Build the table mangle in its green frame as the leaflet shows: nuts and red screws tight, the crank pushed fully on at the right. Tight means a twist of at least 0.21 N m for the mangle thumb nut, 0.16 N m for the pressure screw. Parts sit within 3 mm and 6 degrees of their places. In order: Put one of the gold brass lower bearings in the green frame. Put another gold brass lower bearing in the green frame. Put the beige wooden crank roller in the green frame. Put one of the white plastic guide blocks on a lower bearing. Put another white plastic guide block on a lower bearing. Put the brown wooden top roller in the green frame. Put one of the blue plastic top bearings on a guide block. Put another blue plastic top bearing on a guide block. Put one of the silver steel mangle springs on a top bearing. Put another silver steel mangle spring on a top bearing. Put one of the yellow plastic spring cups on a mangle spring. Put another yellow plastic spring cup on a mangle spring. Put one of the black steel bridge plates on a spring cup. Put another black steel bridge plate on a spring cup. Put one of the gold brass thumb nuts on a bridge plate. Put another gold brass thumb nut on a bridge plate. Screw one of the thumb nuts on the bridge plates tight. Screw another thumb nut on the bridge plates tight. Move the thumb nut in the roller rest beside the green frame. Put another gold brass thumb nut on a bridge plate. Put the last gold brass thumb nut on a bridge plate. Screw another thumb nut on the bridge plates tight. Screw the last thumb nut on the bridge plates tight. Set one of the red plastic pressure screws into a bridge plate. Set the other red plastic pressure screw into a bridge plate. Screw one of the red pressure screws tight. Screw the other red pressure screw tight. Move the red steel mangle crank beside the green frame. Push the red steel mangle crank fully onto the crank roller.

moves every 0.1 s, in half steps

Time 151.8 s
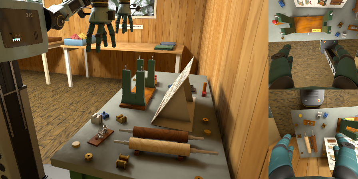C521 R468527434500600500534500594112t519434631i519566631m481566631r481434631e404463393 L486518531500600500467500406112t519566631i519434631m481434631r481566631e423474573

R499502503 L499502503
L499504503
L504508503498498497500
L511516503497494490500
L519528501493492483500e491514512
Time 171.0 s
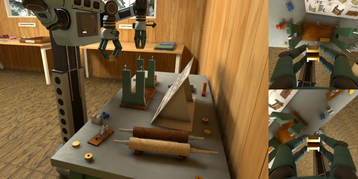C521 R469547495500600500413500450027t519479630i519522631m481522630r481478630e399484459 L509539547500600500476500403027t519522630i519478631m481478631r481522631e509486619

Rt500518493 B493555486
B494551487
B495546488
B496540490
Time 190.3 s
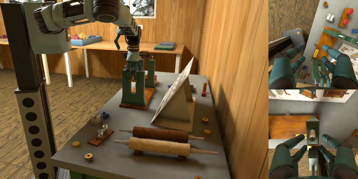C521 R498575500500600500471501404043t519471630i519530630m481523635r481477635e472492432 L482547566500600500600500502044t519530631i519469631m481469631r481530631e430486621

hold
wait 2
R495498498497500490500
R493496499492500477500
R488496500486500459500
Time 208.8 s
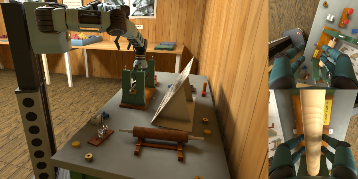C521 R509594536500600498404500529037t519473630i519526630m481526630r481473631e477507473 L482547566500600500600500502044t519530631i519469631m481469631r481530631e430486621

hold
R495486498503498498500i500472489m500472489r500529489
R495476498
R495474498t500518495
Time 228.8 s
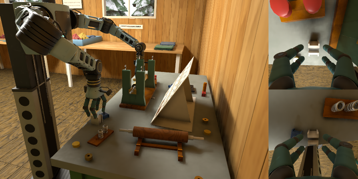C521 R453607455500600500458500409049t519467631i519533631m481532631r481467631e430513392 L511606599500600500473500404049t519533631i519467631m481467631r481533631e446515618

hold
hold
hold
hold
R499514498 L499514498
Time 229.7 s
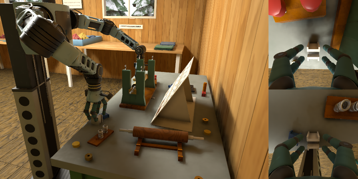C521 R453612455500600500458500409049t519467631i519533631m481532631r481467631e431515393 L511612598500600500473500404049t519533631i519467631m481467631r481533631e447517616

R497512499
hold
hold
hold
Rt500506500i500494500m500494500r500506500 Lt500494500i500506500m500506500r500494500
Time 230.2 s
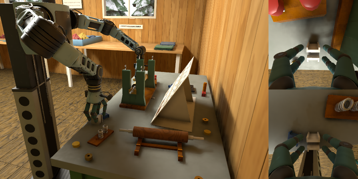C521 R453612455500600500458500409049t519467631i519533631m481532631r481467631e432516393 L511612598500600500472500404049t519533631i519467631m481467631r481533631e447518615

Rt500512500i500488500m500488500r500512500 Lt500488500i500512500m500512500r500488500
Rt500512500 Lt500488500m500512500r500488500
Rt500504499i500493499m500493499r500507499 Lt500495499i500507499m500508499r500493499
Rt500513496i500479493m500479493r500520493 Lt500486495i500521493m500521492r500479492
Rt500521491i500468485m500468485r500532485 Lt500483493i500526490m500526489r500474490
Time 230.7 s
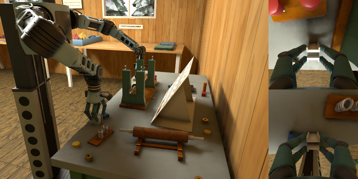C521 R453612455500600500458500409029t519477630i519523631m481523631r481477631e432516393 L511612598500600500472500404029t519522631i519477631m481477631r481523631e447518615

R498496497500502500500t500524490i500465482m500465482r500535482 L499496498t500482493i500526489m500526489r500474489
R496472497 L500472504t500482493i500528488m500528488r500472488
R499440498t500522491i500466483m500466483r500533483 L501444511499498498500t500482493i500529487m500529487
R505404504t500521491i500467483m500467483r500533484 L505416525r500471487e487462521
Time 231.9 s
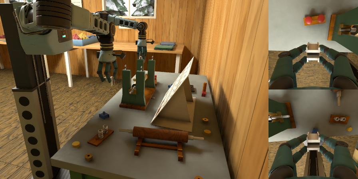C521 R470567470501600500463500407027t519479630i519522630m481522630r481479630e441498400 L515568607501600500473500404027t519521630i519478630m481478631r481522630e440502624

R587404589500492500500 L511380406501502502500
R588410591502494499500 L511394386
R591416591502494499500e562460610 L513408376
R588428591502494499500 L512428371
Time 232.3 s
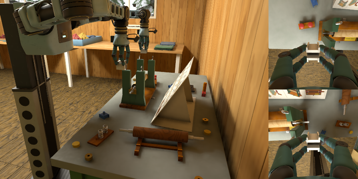C521 R485551486500600500467500406027t519479630i519522630m481522630r481479630e452491416 L517549590501600500472500404027t519521630i519478630m481478631r481521630e445494618

R582444585502494499500 L512450379498502501500
R563482563 L508494408
R541522541501496497500 L505532440
R520558519 L500564468
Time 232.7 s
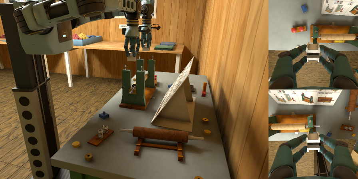C521 R496544497499600500470500405027t519479630i519522630m481522630r481479630e459489431 L519544575500600500471500404027t519521630i519478630m481478631r481522630e452492610

R506574506 L497574486
R499560498 L496556493
L496530497
Rt500520492
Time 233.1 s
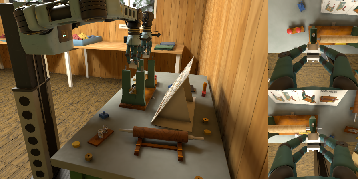C521 R498555499500600500471500404027t519479630i519522630m481522630r481479630e460493432 L520555572500600500471500404027t519521630i519478630m481478631r481522630e453496610

R496504497502500499500
hold
hold
R499510498 L499508498
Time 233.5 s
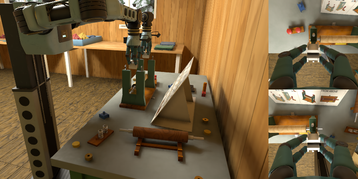C521 R498555499500600500471500404027t519479630i519522630m481522630r481479630e460493432 L520555572500600499471499404027t519521630i519478630m481478631r481522630e453496610

R497518499 L499514498
R497528499 L499524498
R497534499 L497532499
R498548497 L497548499
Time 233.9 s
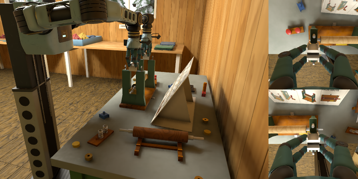C521 R498559500500600500471500404027t519479630i519522630m481522630r481479630e460495432 L520559572500600499471499404027t519521630i519478630m481478631r481522630e453497610

R496564497 L496562497
R498578497 L497578499
R499584498 L500584500
R499586498 L498586501
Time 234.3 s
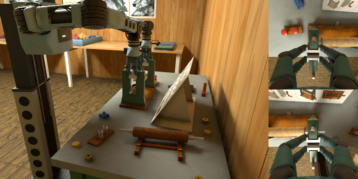C521 R498571500500600500471500404027t519479630i519522630m481522630r481479630e461500433 L520570572500600499471499404027t519521630i519478630m481478631r481522630e454502609

R497584499 L498582501i500530486m500530486
R499570498 L498570501
R497552499 L498554501
R497530499 L498532501
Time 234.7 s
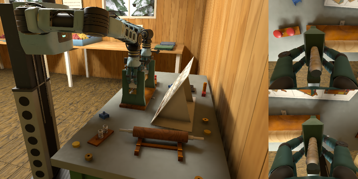C521 R498582500500600500471500404027t519479630i519522630m481522630r481479630e462506435 L520582572500600499471499404027t518521630i519478630m481478631r481522630e455507608

hold
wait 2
Rt500515495i500474488m500473488r500525489 Lt500486495i500523490m500524490r500477490
R499500498t500505498i500491497m500491497r500509497 L498498501t500495499i500508498m500508498r500492498
Rt500499500i500501500m500501500r500499500 Lt500501500i500499500m500499500r500501500
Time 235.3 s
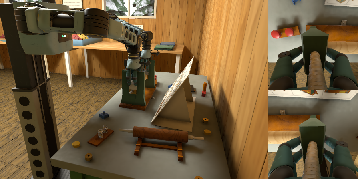C521 R498585500500600500471500404028t519478630i519522630m481522630r481478630e462507435 L520584572500600499471499404028t518522630i519478630m481478631r481522631e455508608

R499494498t500497500i500503500m500503500r500497500 L498492501t500503500i500497500m500497500r500503500
R498466497t500495500i500505500m500505500r500495500 L497472499t500504500i500495500m500495500r500504500
R496434497t500485501i500515500m500515500r500485500 L499448498e501476502
R495402496t500486501m500515500e502474499 L496422497e497464504
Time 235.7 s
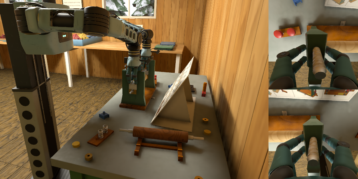C521 R499580500500600500471500404040t519472630i519528631m481528631r481473630e462505434 L520581572500600499471499404036t518527631i519474630m481474631r481527631e455506609

R496384497t500490501i500511500m500511500r500489501e496444497 L496406497i500498500m500497500r500501500
R497376495i500504500 L496396497t500501500i500498500r500501500
R496376493m500501500 L496392497r500502500
R491398475 L497390499501496502500t500502500
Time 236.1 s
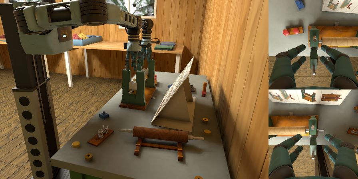C521 R498562499501600501471501404059t519462631i519538631m481538631r481462631e460495432 L520566572501600499471499404039t518527631i519472630m481472631r481528631e453499610

R483430450 L497390502501492502500
R472476410500498500500 L497408515503488501500
R463516378498496501500 L497434531502486499500
R457548359499494503500 L498480558503484501500
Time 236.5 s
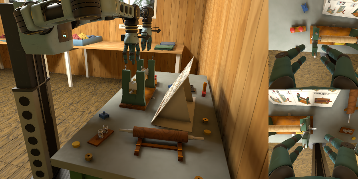C521 R496551490501600501471501404059t519462631i519538631m481538631r481461631e455492420 L520549574501600500476500403041t518529631i519472630m481472631r481529631e452493611

R458566352499494503500 L501518575501484502500
R465574352e428532401 L500544578501486502500
R474578352498496501500e422528411 L500548564500488500500
R484578350498494501500 L498534540
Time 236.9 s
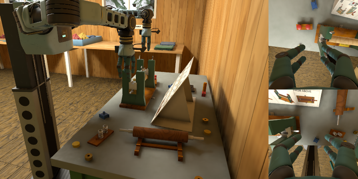C521 R490562466501600501474501403059t519462631i519538631m481538631r481461631e442497401 L520551586500600500484500401041t518529631i519472630m481472631r481529631e449496615

R493578350498494501500 L496518518502496499500
R502576349498494501500
R512576351500494500500
R521576350
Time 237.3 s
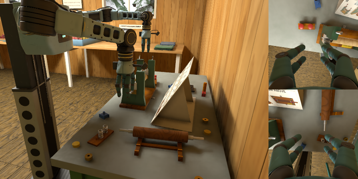C521 R490576438500600501478501402059t519462631i519538631m481538631r481461631e430503391 L520554589500600500487500401041t518529631i519472630m481472631r481529631e448497616

R529576353500496500500
R534576352497496499500
R537572358497496499500e507518505
R534564373e520518512
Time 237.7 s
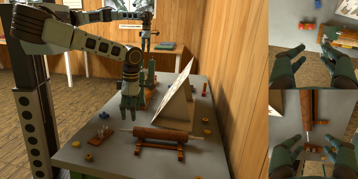C521 R495589414499600502480501402059t519462631i519538631m481538631r481461631e427507389 L520554590500600500487500401041t518529631i519472630m481472631r481529631e448497616

R531552395499498498500e525514516 Le508496493
R519534432
R511516466498498497500
hold
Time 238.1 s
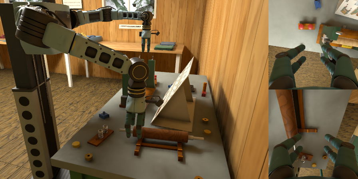C521 R499595400499600502481501402059t519462631i519538631m481538631r481461631e429509391 L521554589500600500487500401041t518529631i519472630m481472631r481529631e448496616

hold
hold
hold
B503503500
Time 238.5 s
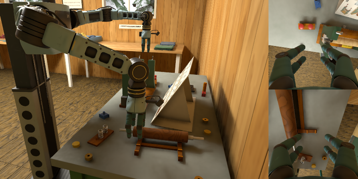C521 R500595400500600501482501402059t519462631i519538631m481538631r481461631e429509391 L520554590500600500487500401041t518529631i519472630m481472631r481529631e448496616

B513510500
L500502500 B525520500
B535528501
R505504504 B541533501
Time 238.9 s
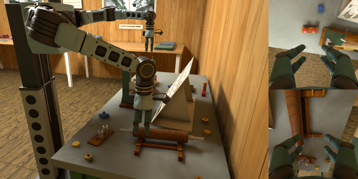C521 R509595407500600501482501402059t519462631i519538631m481538631r481461631e439509398 L529554596500600501487501401041t518529631i519472630m481472631r481529631e457496622

B541533501
B535528501
B525520501
B512509500
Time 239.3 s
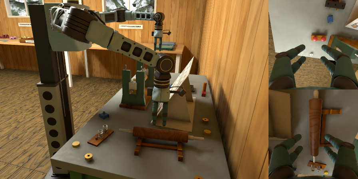C521 R525594420500600500482500402059t519462631i519538631m481538631r481461631e454509410 L545555610500600500487500401041t518529631i519472630m481472631r481529631e472496634

hold
hold
hold
hold
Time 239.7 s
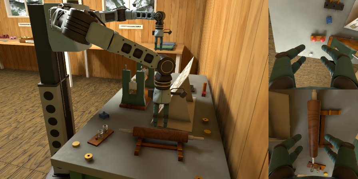C521 R524595418500600501482501402059t519462631i519538631m481538631r481461631e455509410 L545554608500600501487501401041t518529631i519472630m481472631r481529631e474496633

hold
hold
hold
hold
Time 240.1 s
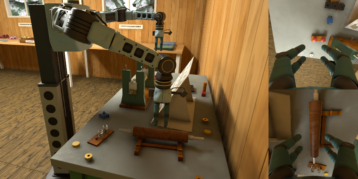C521 R525595419500600500482501402059t519462631i519538631m481538631r481461631e455509410 L545554609500600500487500401041t518529631i519472630m481472631r481529631e474496633

hold
hold
hold
hold
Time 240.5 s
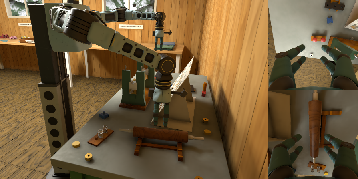C521 R525595419500600500482501402059t519462631i519538631m481538631r481461631e455509410 L545554609500600500487500401041t518529631i519472630m481472631r481529631e474496633

R498518492500502500500
R498532488
R498544488
R499542489
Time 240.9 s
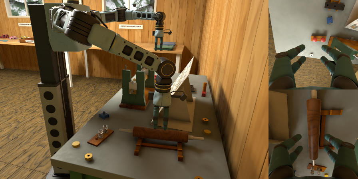C521 R525598418500600500481500402059t519462631i519538631m481538631r481461631e456511411 L545554609500600500487500401041t518529631i519472630m481472631r481529631e474496633

R499530494
hold
hold
hold
R497508499500502500500
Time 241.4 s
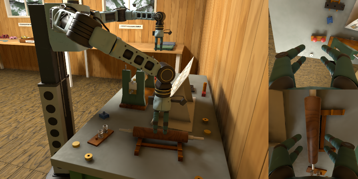C521 R525603417500600500481500402059t519462631i519538631m481538631r481461631e457513412 L545554609500600500487500401041t518529631i519472630m481472631r481529631e474496633

R497516499
R497530499
R499542498
R499550498
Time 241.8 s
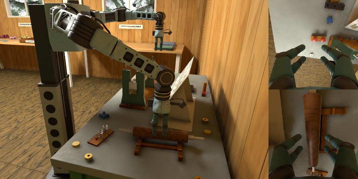C521 R524605417500600500480500402059t519462631i519538631m481538631r481461631e458514413 L545554609500600500487500401041t518529631i519472630m481472631r481529631e474496633

R500548500
R499534498
R499518498
hold
